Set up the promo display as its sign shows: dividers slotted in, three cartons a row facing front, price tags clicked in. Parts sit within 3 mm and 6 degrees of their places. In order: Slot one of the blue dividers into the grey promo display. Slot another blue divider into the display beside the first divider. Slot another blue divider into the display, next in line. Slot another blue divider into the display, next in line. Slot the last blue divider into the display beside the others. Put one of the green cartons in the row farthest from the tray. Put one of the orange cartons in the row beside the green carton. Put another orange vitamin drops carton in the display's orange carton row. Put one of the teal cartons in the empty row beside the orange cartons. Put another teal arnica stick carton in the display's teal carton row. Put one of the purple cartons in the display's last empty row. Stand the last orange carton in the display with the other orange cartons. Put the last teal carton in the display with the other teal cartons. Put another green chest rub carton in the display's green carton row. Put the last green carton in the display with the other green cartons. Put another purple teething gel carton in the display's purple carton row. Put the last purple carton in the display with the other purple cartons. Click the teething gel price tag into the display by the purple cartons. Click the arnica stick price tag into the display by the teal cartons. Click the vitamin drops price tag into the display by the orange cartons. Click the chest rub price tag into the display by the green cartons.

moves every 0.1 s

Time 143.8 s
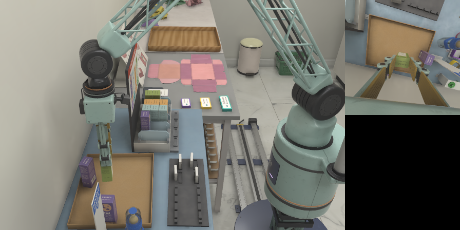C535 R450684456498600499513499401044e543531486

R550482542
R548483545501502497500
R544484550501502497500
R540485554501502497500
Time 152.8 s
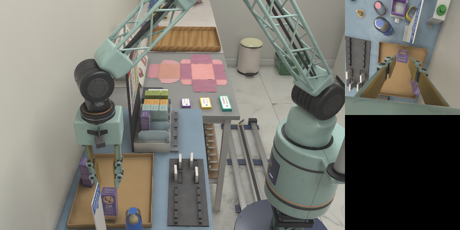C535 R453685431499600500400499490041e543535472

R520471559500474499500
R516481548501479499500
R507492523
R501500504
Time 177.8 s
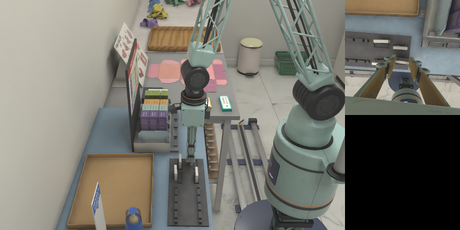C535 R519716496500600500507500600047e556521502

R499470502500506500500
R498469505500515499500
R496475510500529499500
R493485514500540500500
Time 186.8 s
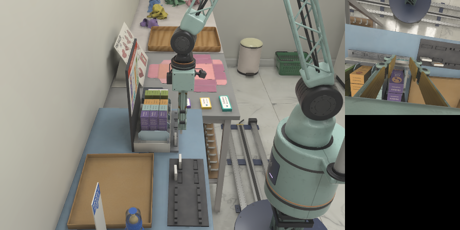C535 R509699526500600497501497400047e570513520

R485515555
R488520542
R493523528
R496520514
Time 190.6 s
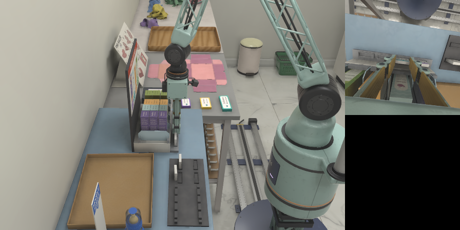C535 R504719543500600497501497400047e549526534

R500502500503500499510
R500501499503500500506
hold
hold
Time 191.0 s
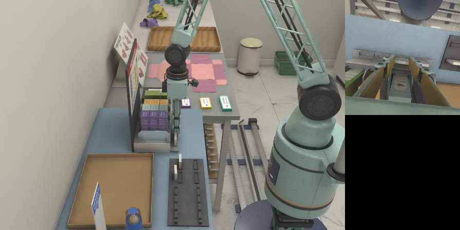C535 R504719542499600499501499400052e549525533

R500500500
R500492500
R500481499
R500468497
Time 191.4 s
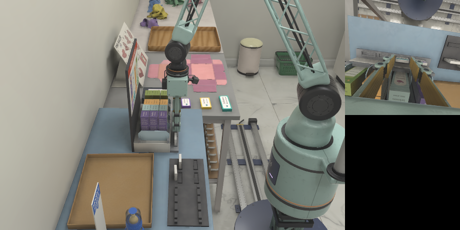C535 R504713542499600500501500400053e553523532

R500464492
R500470473
R498482453500499499503
R497494438500498499500
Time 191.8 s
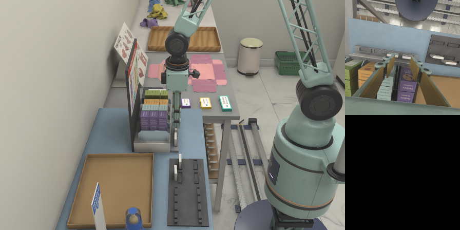C535 R504702528499600501502501400053e564516523

R498502434499498499500
R499507432
R498510431498498500500
R498512432497498500500
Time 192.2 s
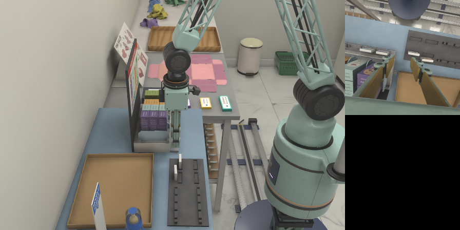C535 R503705500500600503504503400056e562517507

R499514436497498500500
R499514447
R499513458496499500500
R499512474
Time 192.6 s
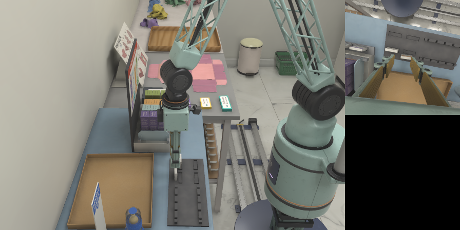C535 R503711480500600503506503400056e557521493

R500510487
R501507495
hold
hold
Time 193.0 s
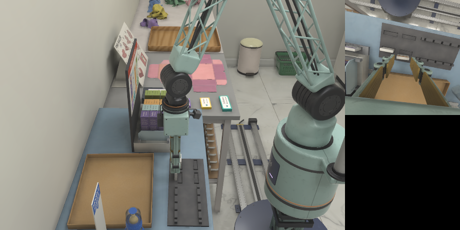C535 R503713477500600500506500400056e554523492

hold
R499507499
R499514499
R499516499
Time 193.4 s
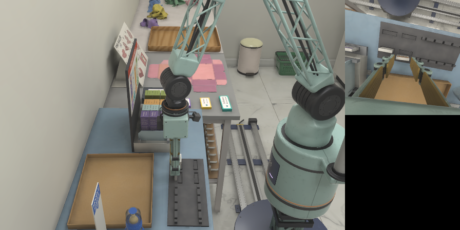C535 R503717477500600500506500400056e552524491

R501512500500501500483
R501507500
hold
hold
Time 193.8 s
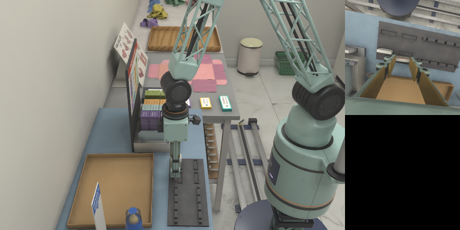C535 R503719477500600500505500400047e549526490

R499499500
R500489500
R500479501
R500468509
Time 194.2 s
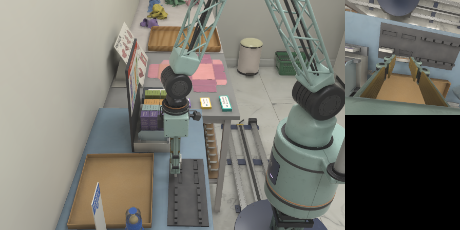C535 R503713478499600500505500400047e553524491

R500463521
R501465541
R500472556
R500480566501501499500
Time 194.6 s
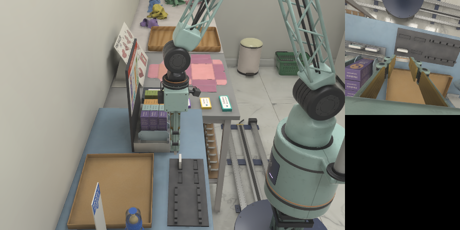C535 R502699496499600497505498400047e565516504

R501483568502502499500
R501487569
R501488569504502499500
R501490570
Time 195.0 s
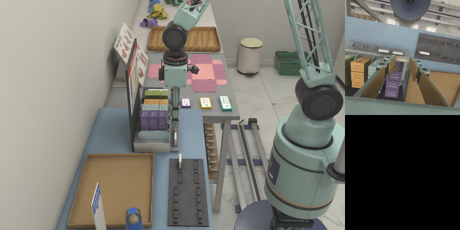C535 R502693525500600497502497400047e571513519

R501492570
R501496569504501500500
R501502565
R501515552503501499500
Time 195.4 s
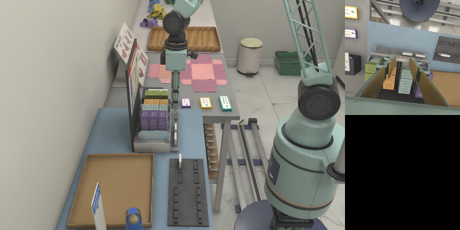C535 R502692552499600497501497400047e572513532

R500527536503501499500
R500536518
R501538506
R500532500
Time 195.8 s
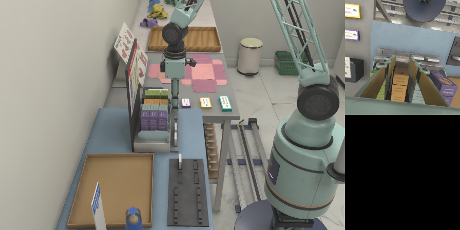C535 R502706559500600499501499400047e561520540

R500520499
R501508500
R501503500
hold
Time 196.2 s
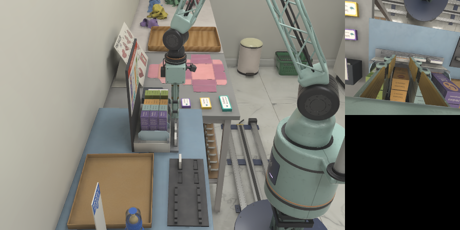C535 R502710559500600500501500400047e557522541

hold
R500506500
R500512500
R500515500
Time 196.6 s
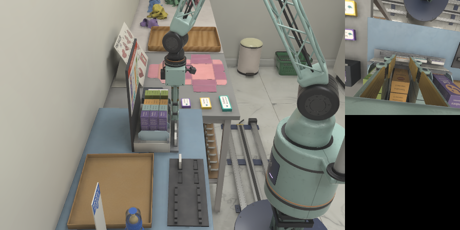C535 R502713559500600500501500400047e555524541

R500514500
R500515500
R500516500
R499513500
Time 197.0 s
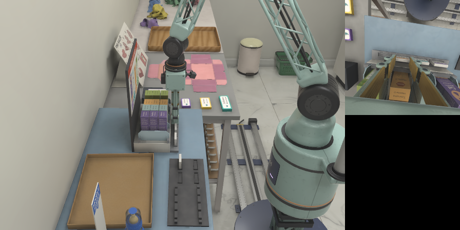C535 R502718559500600500501500400047e550527543

R499514500
R499514500
R500512500
R500504500
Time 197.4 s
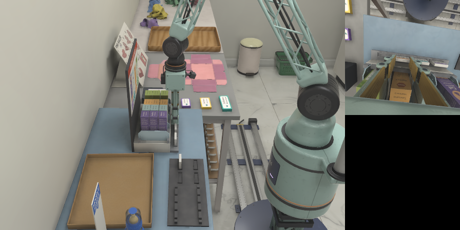C535 R502719559500600498501498400047e549527544

R500497500
R500495500
hold
hold
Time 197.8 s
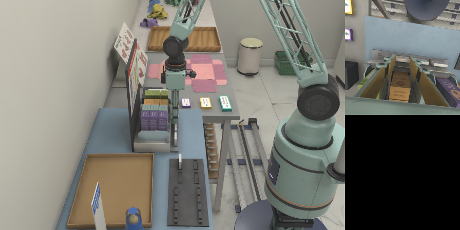C535 R502717559500600500501500400047e551526543

R499500500
R500500500500500500510
R500500500500500500506
hold
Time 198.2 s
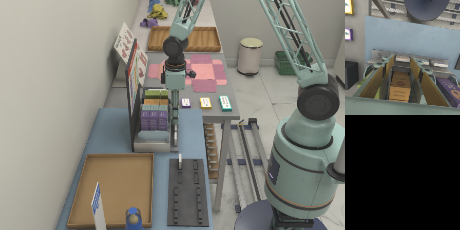C535 R502717559500600500501500400057e551526543

hold
hold
hold
R500498500
R500490500
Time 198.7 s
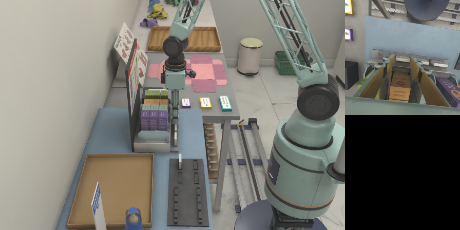C535 R502717559500600500501500400053e551526543

R500478500
R500459500
R500444500
R500439500
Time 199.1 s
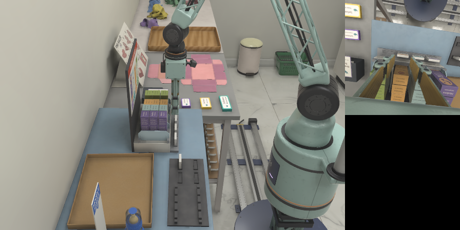C535 R502701559499600500501500400053e564518538

R500444499
R500455495500494499500
R501465489500485499503
R501479479500472499500
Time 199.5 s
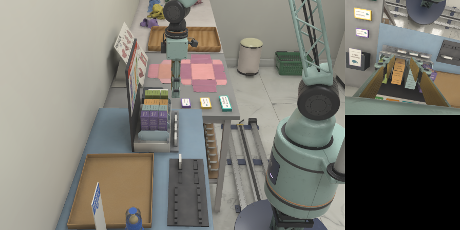C535 R502681557499600501511501401053e580510532

R501490470500460499500
R502499465499453499500
R502504465499452499500
R502507465499451499500
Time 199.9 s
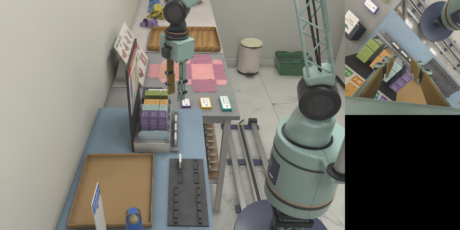C535 R503679544500600501568501426056e583509525

R502508463499451500500
R502509463498450500500
R503508463498450500500
R502508463498451499500
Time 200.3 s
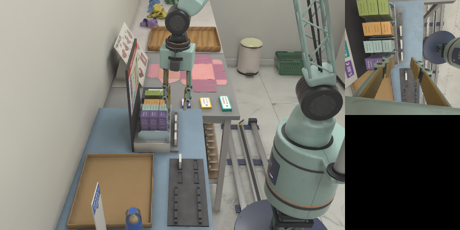C535 R504682528500600501600500491056e582509519

R503508463498451499500
R502509463498450500500
R503509463498450500500
R502509463498450500500
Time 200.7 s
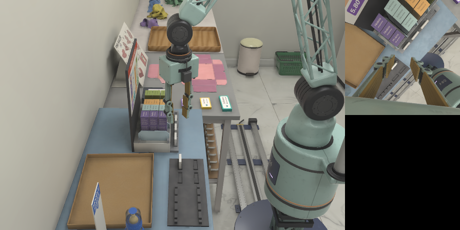C535 R506686513500600502580499560056e580509513

R502510464498451499500
R502514465498453499500
R502520467498456500500
R502529475498466500500
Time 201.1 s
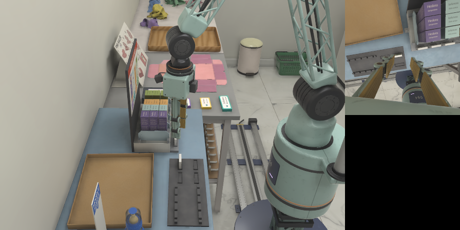C535 R507691498500600502522498598056e575511506

R502536483498478500500
R500540492498489500500
R500539497
R500531500
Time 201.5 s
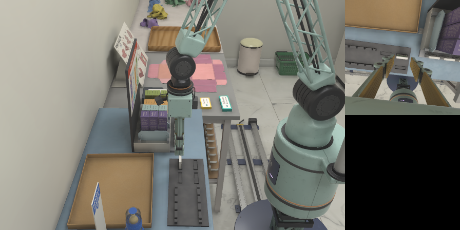C535 R507707493500600501501499600056e561518502

R500520500
R501508501
hold
hold
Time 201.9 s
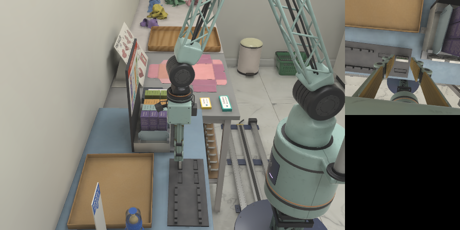C535 R507713493500600500501500600056e556521501

hold
R501507499
R501514498500499500500
R500517498
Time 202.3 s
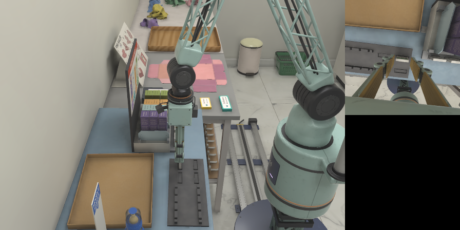C535 R507715493500600500501500600056e553522501

R500513500500500500483
R500507500
hold
R500500500
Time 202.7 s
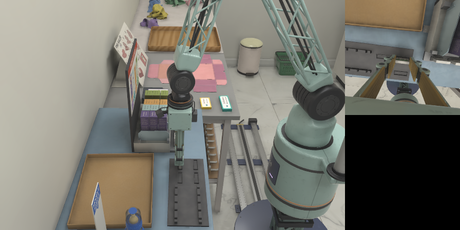C535 R507719493500600500501500600047e550525500

R500498500
R500490500
R500478500
R500460500
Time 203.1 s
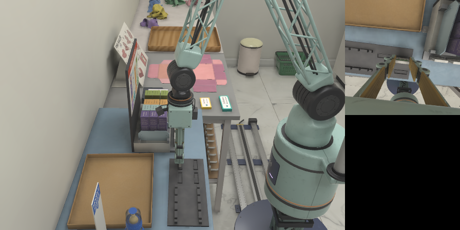C535 R507715493500600500501500600047e554522501

R500447501
R500446502500501499500
R500455504500505499500
R499467514500516499500
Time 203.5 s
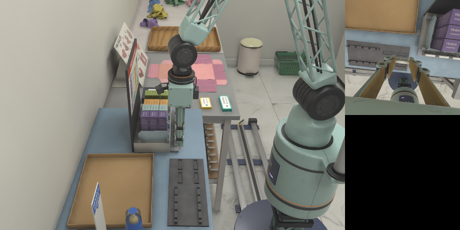C535 R507693494499600500504500600047e574512505

R499476526500528499500
R499487537500539499500
R499496543500547499500
R499502546501550500500
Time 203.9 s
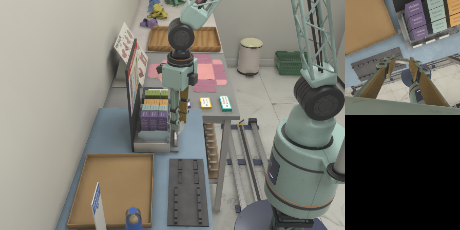C535 R506686507500600498553502585047e580510512

R499505547502550499500
R500506547503550499500
R499506547503550499500
R499505546503550499500
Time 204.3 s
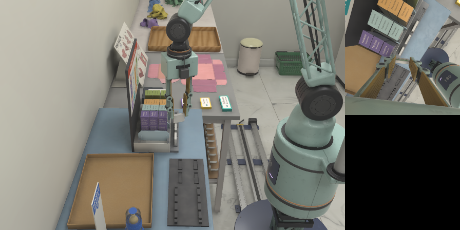C535 R506688527500600498596500527047e578511521

R499505547503550500500
R499506547503550499500
R499506547502550499500
R499506546502550499500
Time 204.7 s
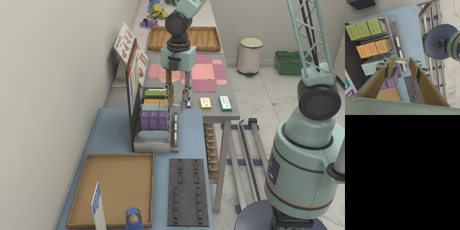C535 R505690546500600498589499455047e575512530

R500506546503550500500
R499508546503550500500
R499511545502548499500
R499518540502543499500
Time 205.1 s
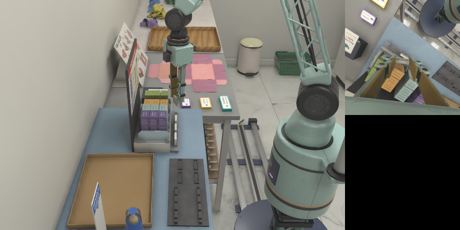C535 R504693565500600498538498407047e571515540

R499525533502536499500
R499532521502523500500
R500534511502512500500
R501528503
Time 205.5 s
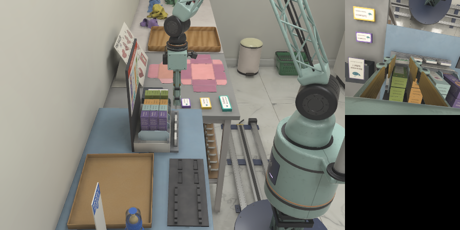C535 R504705575500600498502498400047e561522549

R501518501
R501508500
hold
hold
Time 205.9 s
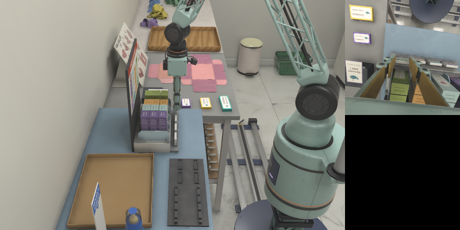C535 R504710575500600500501500400047e558524550

hold
R500506500
R500511500
R500515500
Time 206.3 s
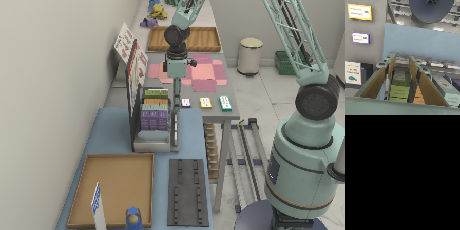C535 R504713575500600500501500400047e556525551

R500515500
R499516500
R500515500
R500513500
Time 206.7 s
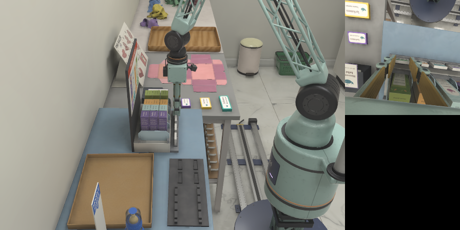C535 R504718575500600500501500400047e552528553

R500514500
R500514500
R500512500
R500504499
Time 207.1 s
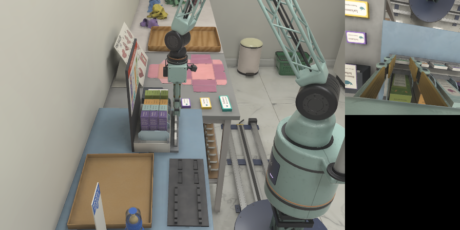C535 R504719576500600498501498400047e551529554

R500497499
R500495499502501500490
hold
R500499500
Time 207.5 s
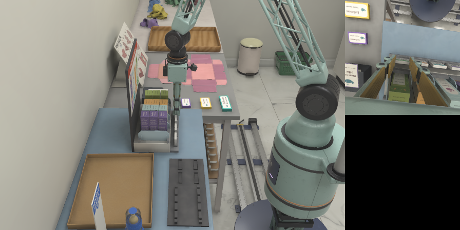C535 R504717575500600500500500400047e553527553

hold
hold
hold
R500504500
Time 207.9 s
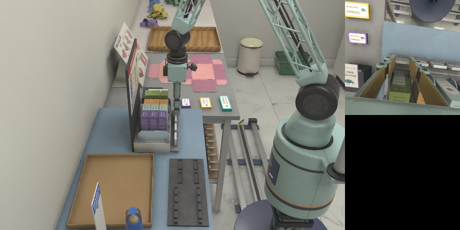C535 R504717575500600500500500400047e553527553

R500508500
R500510500
R500512500
R500514500
